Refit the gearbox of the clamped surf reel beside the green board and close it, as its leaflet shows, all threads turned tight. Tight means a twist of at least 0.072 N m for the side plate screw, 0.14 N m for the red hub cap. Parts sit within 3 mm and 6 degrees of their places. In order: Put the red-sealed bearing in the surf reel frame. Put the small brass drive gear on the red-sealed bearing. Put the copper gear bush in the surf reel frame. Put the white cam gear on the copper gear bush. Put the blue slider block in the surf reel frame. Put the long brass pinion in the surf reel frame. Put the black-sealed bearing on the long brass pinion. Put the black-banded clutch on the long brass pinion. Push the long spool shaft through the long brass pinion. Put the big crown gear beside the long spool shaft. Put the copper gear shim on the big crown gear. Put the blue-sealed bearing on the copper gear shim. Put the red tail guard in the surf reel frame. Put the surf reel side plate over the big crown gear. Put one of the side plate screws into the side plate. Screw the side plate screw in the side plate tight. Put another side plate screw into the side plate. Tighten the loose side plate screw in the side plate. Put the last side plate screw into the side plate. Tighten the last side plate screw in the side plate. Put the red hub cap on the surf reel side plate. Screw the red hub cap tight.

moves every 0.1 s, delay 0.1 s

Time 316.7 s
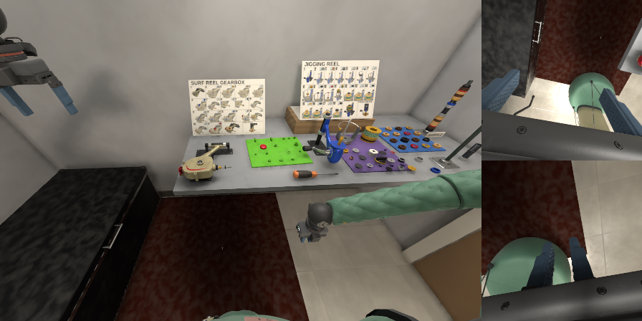C542 R574695330500600500600500504022e675570310 L368555360500600500600500506110e308536257 E496541

R501521500e502518498 L500521501e499520496
R500522501e502519497 L500522501e500521496
R500522501e502520497 L500521501e500521497
R500521501e502519497 L501521501e500521497
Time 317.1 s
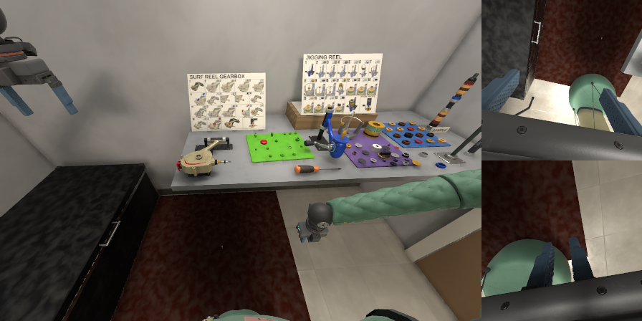C541 R575695330500600500600500504022e675570310 L368555360500600500600500506110e308536257 E496541

R501523500e502520497 L501523501e499523497
R500522500e502519498 L501522501e499522497
R500519501e502517497 L500519501e500520497
R500522501e502520498 L500521501e499522497
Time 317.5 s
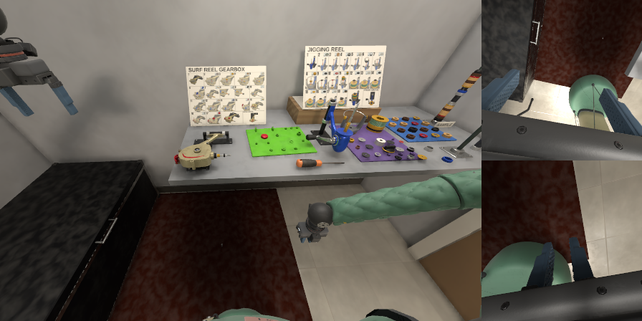C541 R575695330500600500600500504022e675570310 L368556360500600500600500506110e308536257 E496541

R501522500e502519497 L500521501e499521497
R500519500e502516497 L500518502e500518497
R500520501e502518498 L500520502e500519497
R500524501e502521498 L501524501e499524496
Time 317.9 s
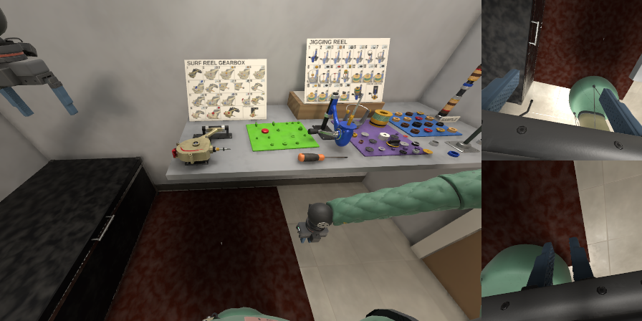C541 R575695330500600500600500504022e675570310 L368555360500600500600500506110e308536257 E496541

R500525501e502522498 L501525501e499524496
R500523501e502521497 L501522501e499523497
R500521500e502519497 L500520501e499521497
R500518500e502515497 L500518501e500518497
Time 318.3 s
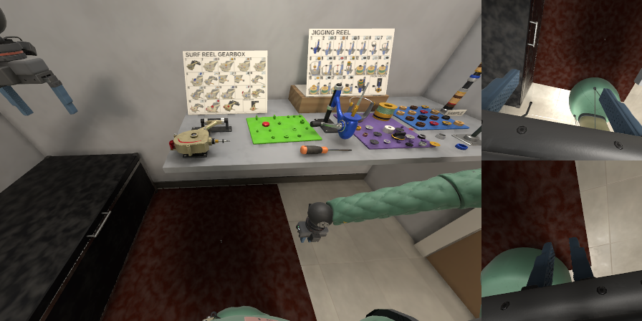C542 R574695330500600500600500504022e675570310 L368555360500600500600500506110e308536257 E496541

R500521500e501518498 L500521501e500519496
R500522501e502520497 L501522501e500522497
R500523501e502520497 L501523501e500522497
R500522500e502520497 L500522501e500523498
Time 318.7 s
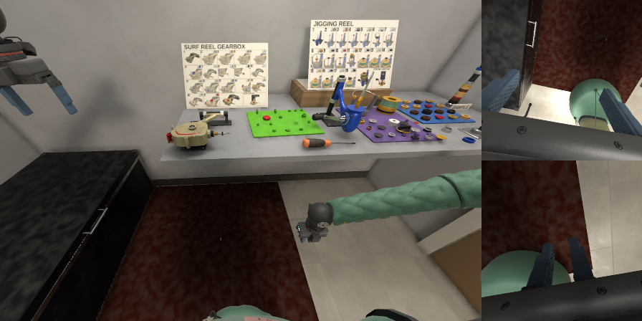C541 R574695330500600500600500504022e675570310 L368555360500600500600500506110e308536257 E496541

R500524500e502521498 L500524501e499523497
R501521501e502518497 L500521501e499521497
R500520501e501516498 L501519501e500519497
R500519500e502517498 L500519501e500519497
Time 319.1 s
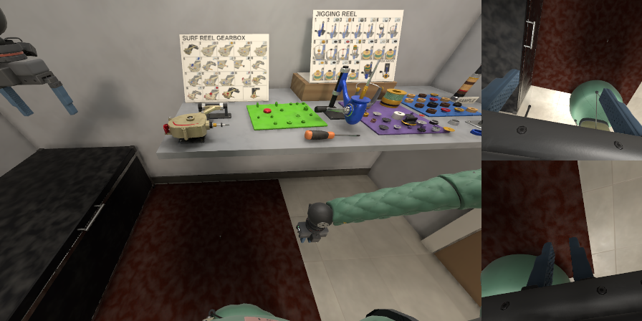C542 R575695329500600500600500504022e675570309 L368556360500600500600500506110e308536257 E496541

R500524500e502522498 L500524501e500523497
R501526500e502523497 L500525501e499525497
R500523501e502520498 L501522501e499522498
R500520501e502517498 L501519501e499519497
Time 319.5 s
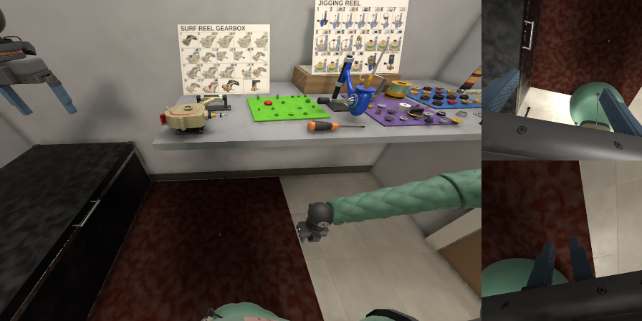C542 R575695329500600500600500504022e675570309 L368555360500600500600500506110e308536257 E496541

R500519500e501517498 L500519501e500518497
R500521500e502519498 L500521501e500520497
R500521500e502520497 L500521501e500522498
R500520500e503519496 L501520501e500522498
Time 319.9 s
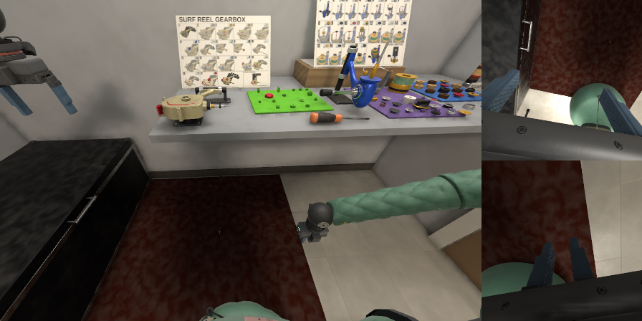C541 R575695329500600500600500504022e675570309 L368555360500600500600500506110e308536257 E496541

R500516501e503516496 L501516501e500519498
R500513501e502512497 L501512501e500514498
R500510500e502507497 L500509501e500509498
Le499505497
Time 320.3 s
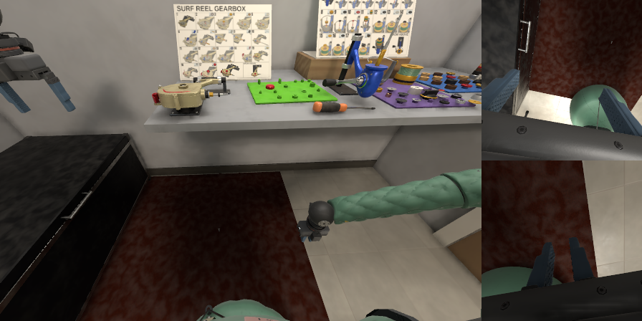C542 R575693330500600500600500504022e676568309 L368553360500600500600500506110e309535257 E496541

hold
hold
hold
R500504501 L501504501
R500509501e501506498 L501509501e499508497
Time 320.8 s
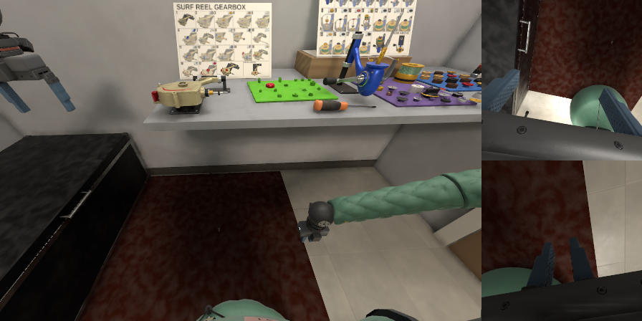C541 R575693329500600500600500504022e676569309 L368553360500600500600500506110e309535257 E496541

R500516500e501513498 L500516501e499515497
R500524500e501519499 L500524501e499520496
R500525500e500520499 L500525501e500522497
R500525500e501521499 L500524501e499523497
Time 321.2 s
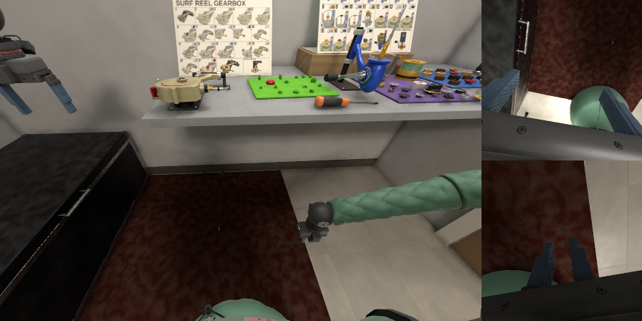C541 R575695329500600500600500504022e675570309 L368555360500600500600500506110e308536257 E496541

R500521500e502519498 L500521500e499521497
R500520501e501517498 L500520500e500518496
R500521501e501518498 L500521501e500520497
R500523500e502520498 L500523501e500522498
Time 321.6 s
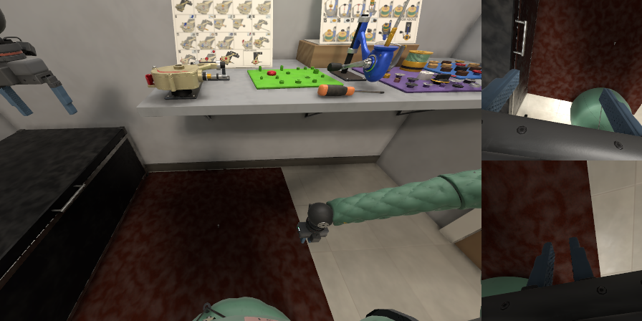C541 R574695329500600500600500504022e675570309 L368555360500600500600500506110e308536256 E496541

R501524500e502521497 L501523501e500523498
R500525500e502522497 L501524501e500524498
R500523500e502521498 L500523501e499523498
R500521500e501519498 L500521501e500520498
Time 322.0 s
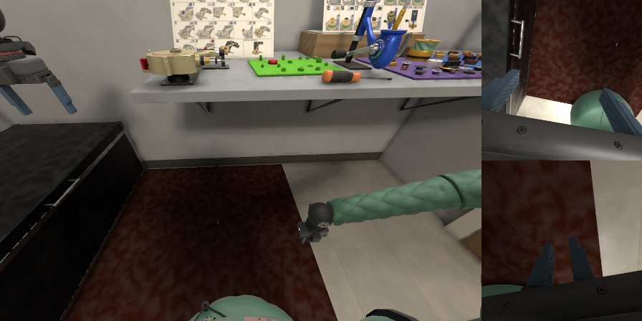C541 R575695329500600500600500504022e675570309 L368555360500600500600500506110e308536257 E496541

R500518501e502517497 L500517501e500519498
R500512500e503513496 L500512501e500516499
R500505500e503506496
Re502500498
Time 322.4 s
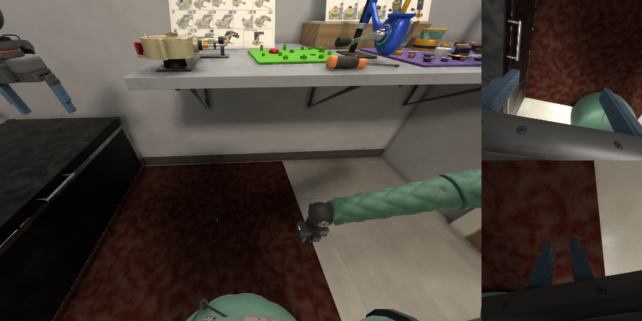C542 R575694329500600500600500504022e676569308 L368554360500600500600500506110e308535257 E496541

hold
hold
R491505505497499500500e494507508
R480507511495499500500e486515518
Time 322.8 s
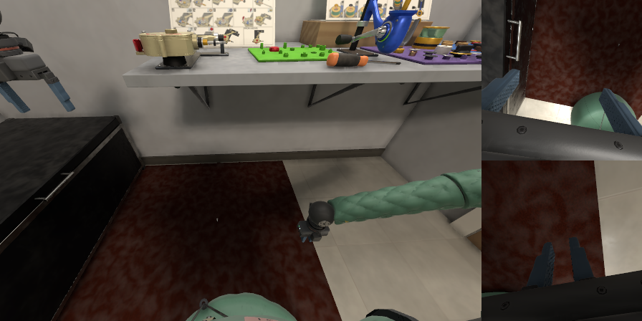C541 R575693329500600500600500504022e676569308 L368553360500600500600500506110e309535257 E496541

R467509518491498499500e476525530
R459511522489498499500
R454512524487498499500
R453511525487497498500
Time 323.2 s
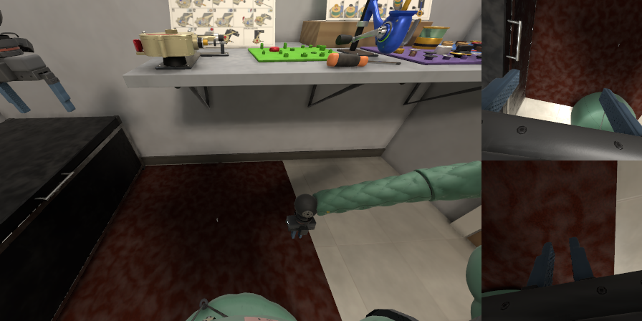C542 R563696336501599488600499506022e666577320 L368553360500600500600500506110e309535257 E496541

R453511524487497498500
R451511525487497499500 L501501500
R453511525487498499500
R453511526487498499500
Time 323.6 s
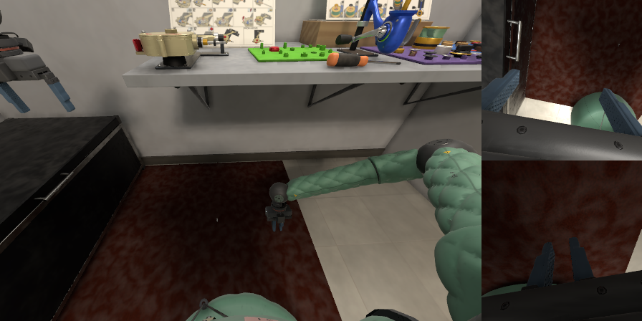C542 R543700346505595470599498510022e646583341 L368553360500600500600500506110e309535257 E496541

R454511525487497498500e444515532
R454510524488497498500e444515528
R452510525488497499500e442519524
R453511525487498499500e443522519
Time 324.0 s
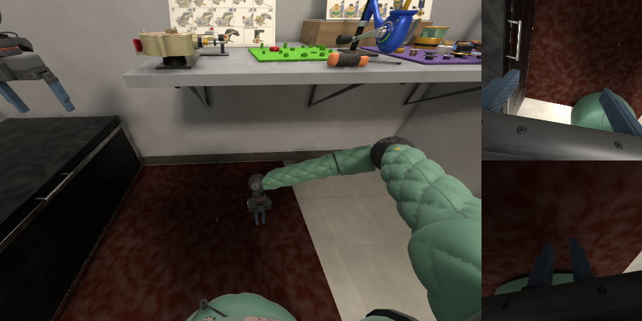C542 R524703356509588453599498514022e622590354 L368553359500600500600500506110e309535256 E496541

R453511525487498499500e439522517
R453510525488498498500
R455510525488497498500
R456509524488497499500
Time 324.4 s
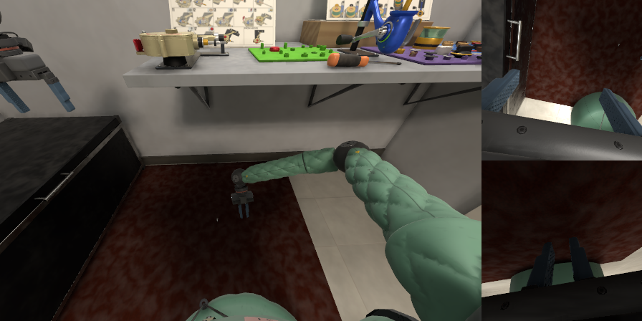C542 R505707367512577438598499518022e597600361 L368553359500600500600500506110e309535256 E496541

R465508518491498499500
R476506513494499499500
R488504508
R496503503499500500500
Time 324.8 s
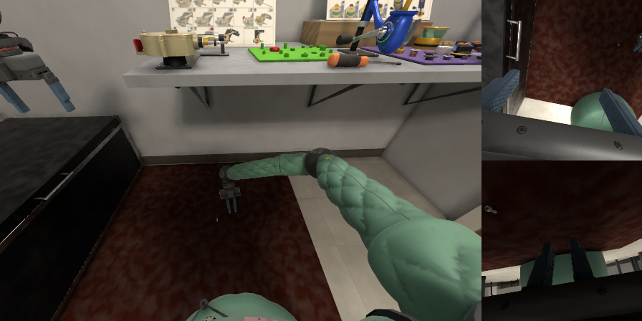C542 R490709374515567428598500521022e575608363 L368553359500600500600500506110e309535256 E496541

hold
hold
hold
hold
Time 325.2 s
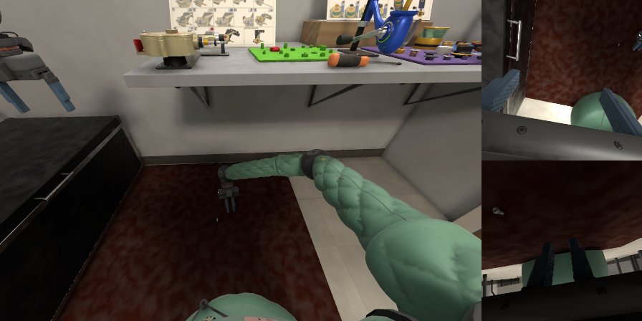C542 R489710375515567427598500521022e574609363 L368553359500600500600500506110e309535256 E496541

hold
R501502501
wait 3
R492505498500499500500
R483508497
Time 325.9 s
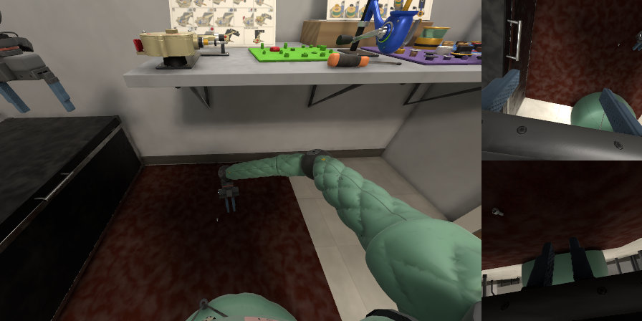C542 R489710375515567427598500521022e574609363 L368553359500600500600500506110e309535256 E496541

R472513496500499500500
R466516496500499500500
R462518494500498500500e458511495
R466518496500498500500e459510494
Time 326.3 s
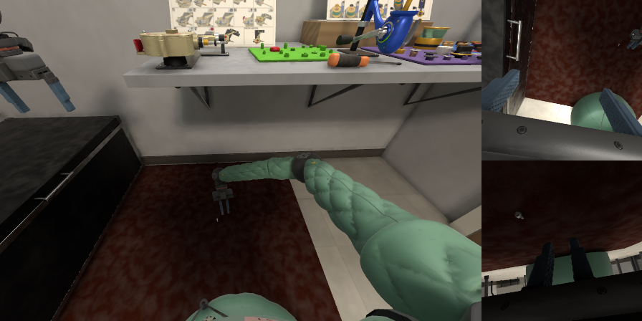C542 R479714374516567427597500522022e563613361 L368553359500600500600500506110e309535256 E496541

R475519497
R488518498
R496511500
hold
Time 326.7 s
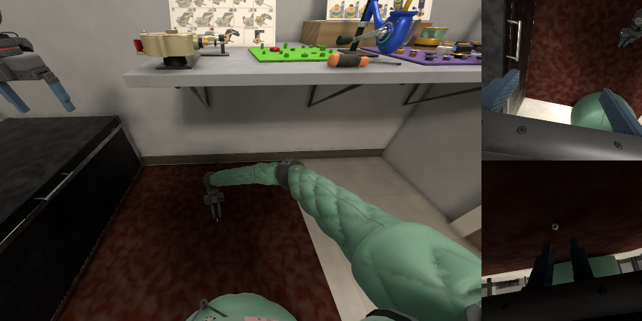C542 R469721373518567428597500524022e550618359 L368553359500600500600500506110e309535256 E496541

hold
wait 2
R500502500
R500505499
R499511499
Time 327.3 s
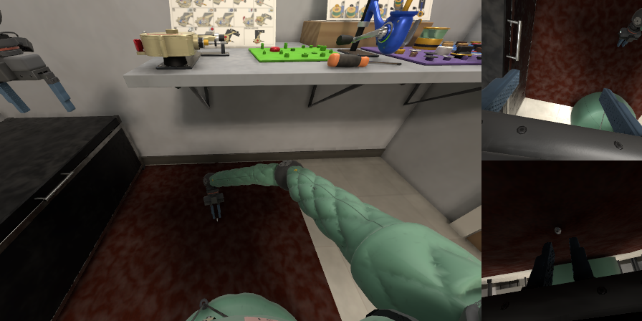C542 R468722373518567428597500524022e549619358 L368553359500600500600500506110e309535256 E496541

R499514499500501500500
R500513500
R501508501
hold
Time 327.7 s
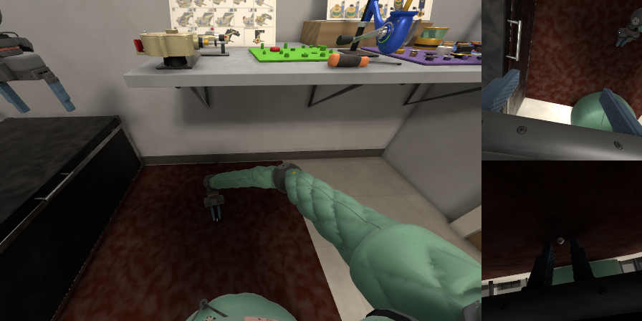C542 R468726373517567428597500523022e547621357 L368553359500600500600500506110e309535256 E496541

hold
hold
R500502500500500500478
hold
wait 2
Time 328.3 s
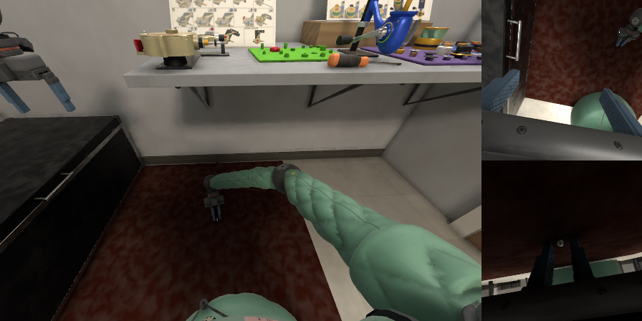C542 R468726373517567427597500523021e547621357 L368553359500600500600500506110e309535256 E496541

hold
hold
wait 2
R500494500
R501486500
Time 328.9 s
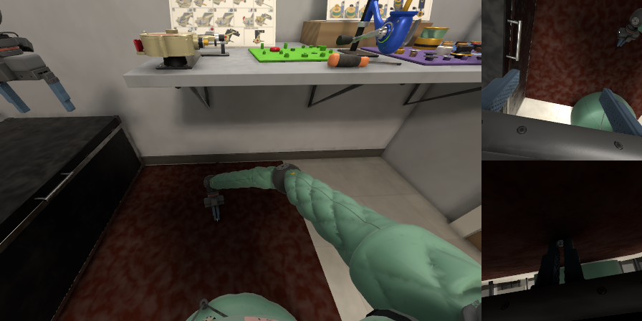C542 R468726372517567428597500523008e547621357 L368553359500600500600500506110e309535256 E496541

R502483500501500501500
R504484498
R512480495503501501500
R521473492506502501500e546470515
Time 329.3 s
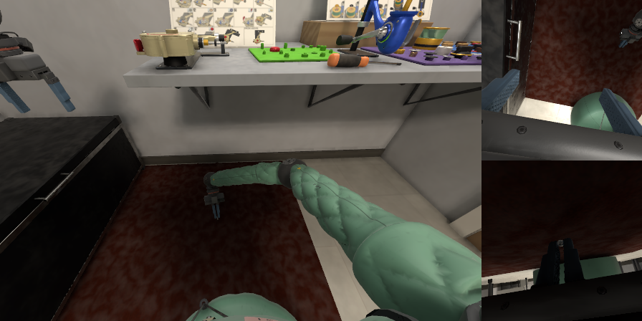C542 R469719372517568429597500523008e552617359 L368553359500600500600500506110e309535256 E496541

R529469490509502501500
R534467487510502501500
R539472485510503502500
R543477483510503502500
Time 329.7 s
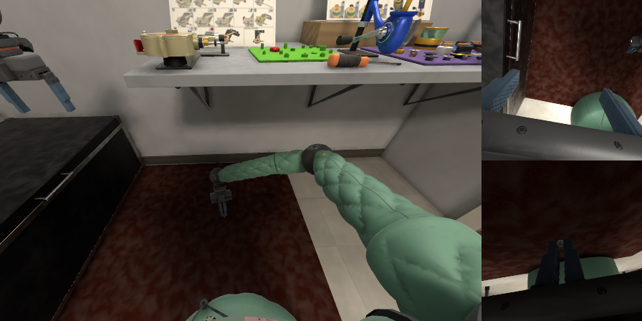C542 R481705367514577438598499520008e573604364 L368553359500600500600500506110e309535256 E496541

R547484482509502502500
R548490482509502501500e558474493
R549496481509502501500e555476490
R550498480510502501500e554478487
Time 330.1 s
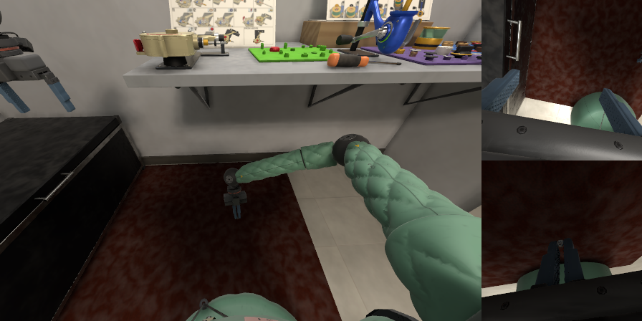C542 R500699360510586450599498516008e599593363 L368553359500600500600500506110e309535256 E496541

R550499480510502502500e555480483
R549499481510502502500
R549498481509502502500
R550498480509503501500
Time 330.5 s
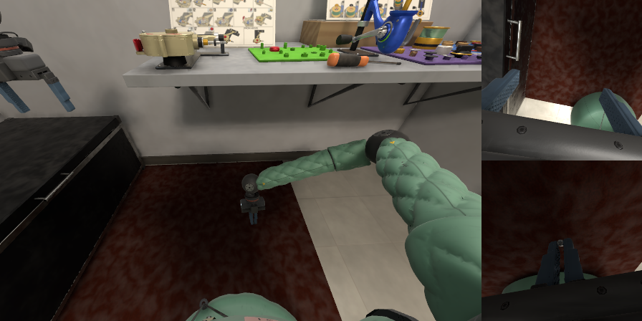C542 R520698351506593463599498513008e621585356 L368553359500600500600500506110e309535256 E496541

R550499481509503501500
R549499481510502501500
R549499481510502501500e549486465
R549499481510502501500e549486461
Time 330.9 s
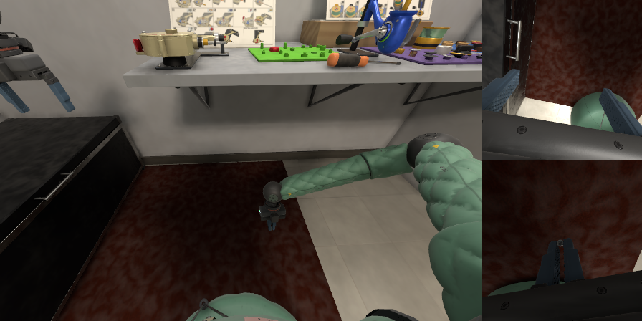C542 R541696343504597476600499510008e643580344 L368553359500600500600500506110e309535256 E496541

R548499482509502501500e548489457
R549498481509502501500e549490451
R549498481509502501500e548491446
R546498483509502502500e545491443
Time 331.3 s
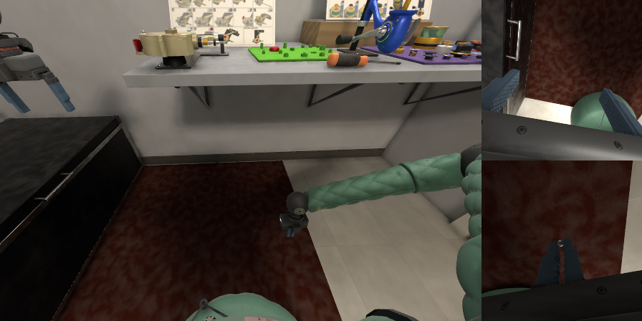C542 R561695335501599490600499506008e662575326 L368553360500600500600500506110e309535257 E496541

R537500486508502501500e537499447
R526500490506501500500e528504456
R513501495e515504475
hold
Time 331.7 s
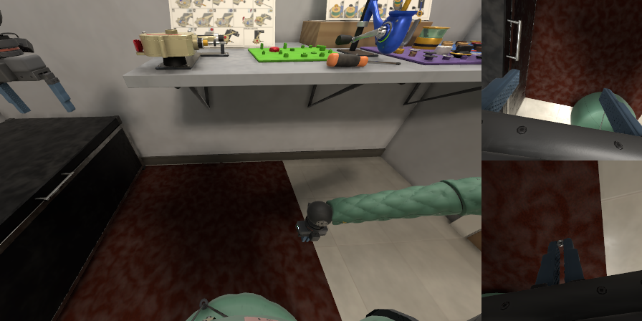C541 R574694330500600500600500504008e677575305 L368553360500600500600500506110e308535257 E496541

R500502500
R500502500
hold
R500500500 L500500501
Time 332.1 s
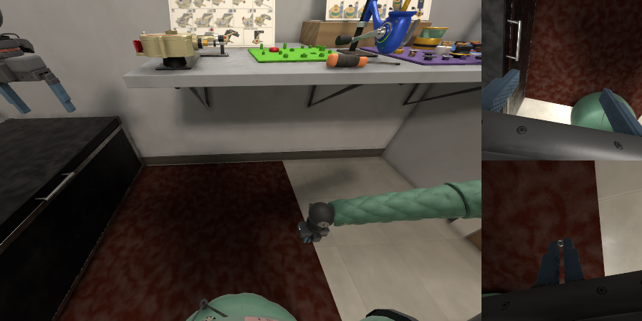C541 R575694330500600500600500504008e678575303 L368553360500600500600500506110e308535257 E496541

R500497500e502494498 L500497501e500496498
R500493500e501490498 L500493501e500491497
R500489501e501486498 L501489501e500487497
R500487500e501484498 L501487501e499485498
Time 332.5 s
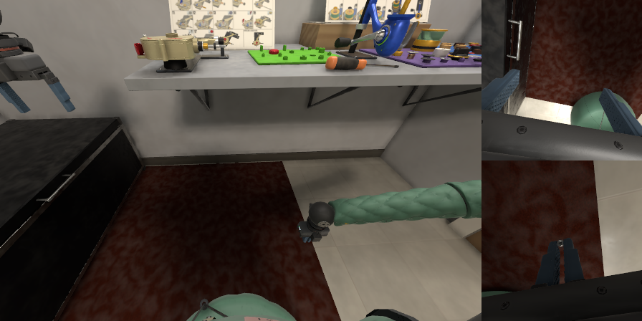C541 R575694329500600500600500504008e678576303 L368553360500600500600500506110e309536257 E496541

R500484500e501481498 L500483501e499483498
R500481500e501477499 L500480500e500479497
R500479500e502476498 L500479500e500478497
R500474501e502474497 L501474501e500476498
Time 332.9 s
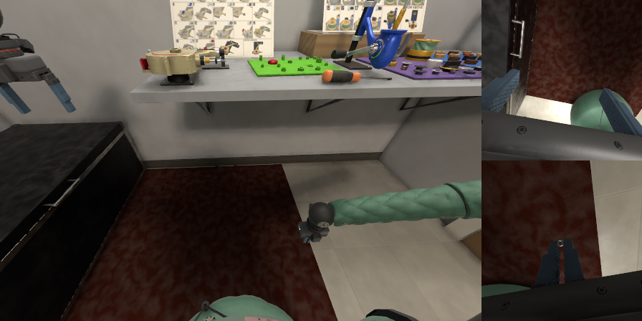C541 R575694329500600500600500504008e678576303 L368553360500600500600500506110e308536257 E496541

R500473501e502474496 L500473501e500476499
R500474500e502473497 L500474501e500476498
R500477500e502475498 L500477501e500477498
R500480500e501477498 L501479501e500479498
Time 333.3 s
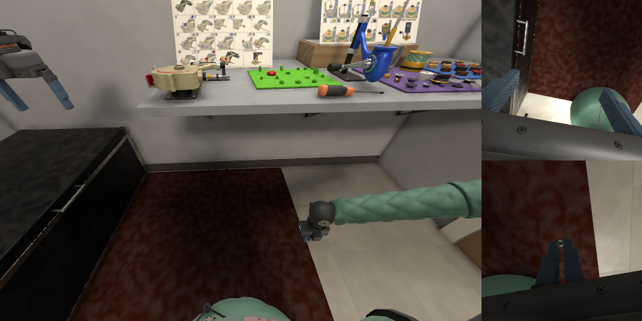C541 R575692330500600500600500504008e679576302 L368552360500600500600500506110e309536257 E496541

R500481500e501478498 L501480501e499479498
R500480500e501476498 L500479501e499478497
R500477501e502475498 L500477501e499477497
R500479501e501475498 L500479501e499477497
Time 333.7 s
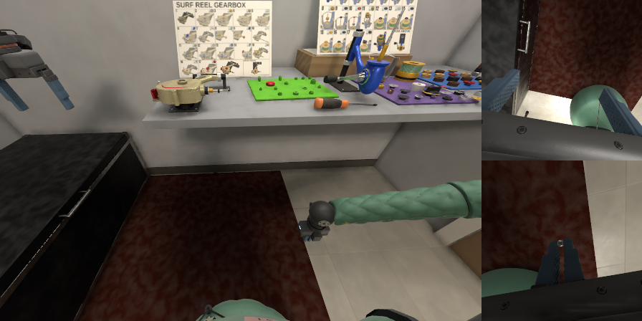C541 R575693330500600500600500504008e679576302 L368552360500600500600500506110e309536257 E496541

R500479500e501476498 L501479501e499477497
R500479500e501475498 L501479501e499477497
R500477500e502475498 L501477501e500477497
R500480501e502478498 L500480501e499480497
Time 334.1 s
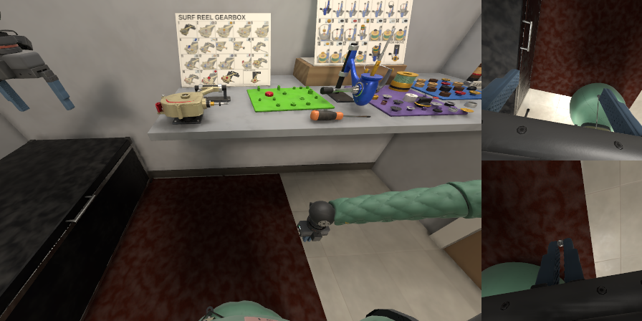C541 R575692330500600500600500504008e679576302 L368552360500600500600500506110e309536257 E496541

R500480500e502478497 L500480501e499480497
R501479500e502476497 L500479501e499479497
R500479501e501475498 L500477501e499477497
R500479501e501476498 L500478501e499478497
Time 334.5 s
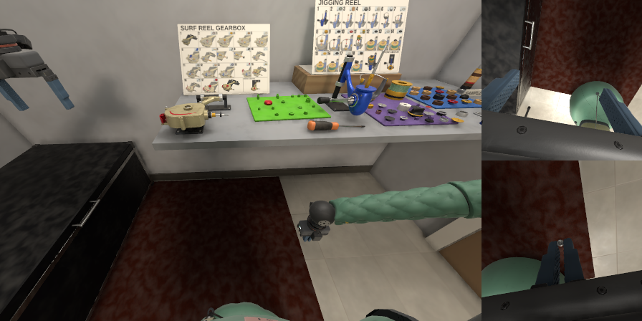C541 R575692330500600500600500504008e679576302 L368551360500600500600500506110e309536258 E496541

R500478500e501475498 L501478501e499477497
R500476500e502474497 L501476501e499476497
R500479500e501476498 L500479501e499478497
R500479501e501475498 L500479501e499477497
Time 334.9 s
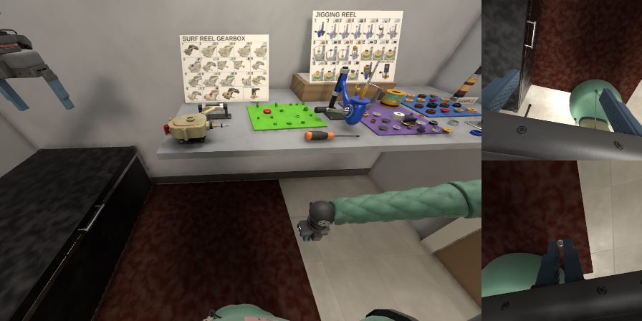C541 R575692330500600500600500504008e679576302 L368551360500600500600500506110e309536258 E496541

R500477501e502474498 L500477501e499477497
R500476501e502474497 L501476501e499476497
R500478500e502475498 L501478501e499477497
R500478500e502475498 L500478501e499477497
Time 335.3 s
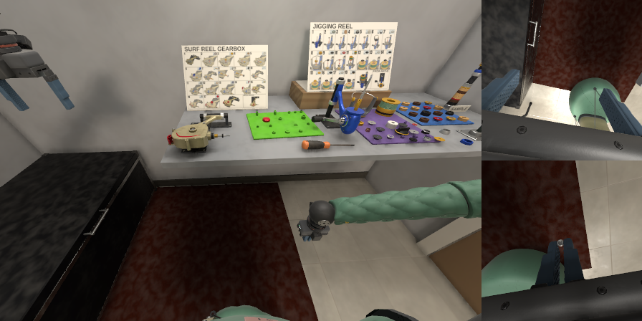C541 R575692330500600500600500504008e679576302 L368552360500600500600500506110e309536258 E496541

R500478501e501475498 L500477501e499477497
R500478501e501475498 L500477501e499477497
R500478500e502475497 L501477501e499477497
R500476500e502474497 L501476501e499476497
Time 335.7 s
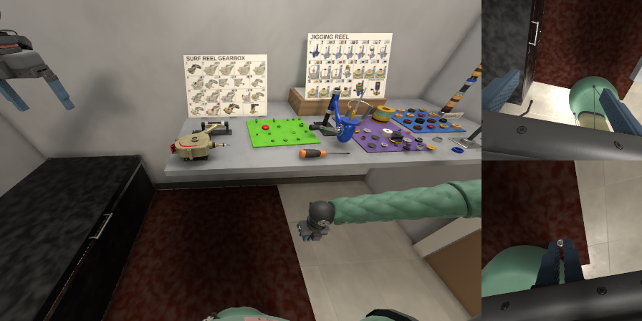C541 R575693330500600500600500504008e679576303 L368552360500600500600500506110e309536258 E496541

R501478501e502475497 L501478501e499477497
R501479501e502475498 L500479501e499478496
R500480500e501476498 L500479501e499479496
R499479500e501476498 L500479501e499478496
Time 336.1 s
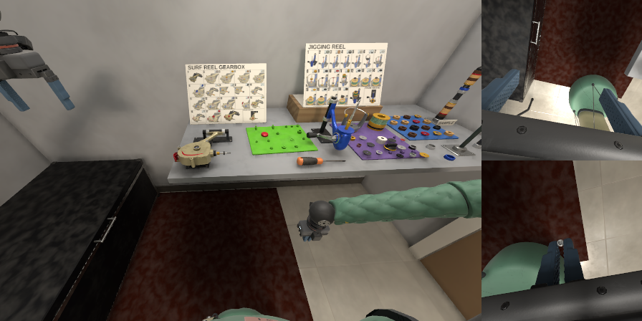C541 R575692330500600500600500504008e679576303 L368552360500600500600500506110e309536258 E496541

R500482500e501477499 L500482501e499478496
R500484501e500478499 L500484502e499480496
R500488501e501483499 L501488502e499485496
R500491501e502488498 L501491501e499490495
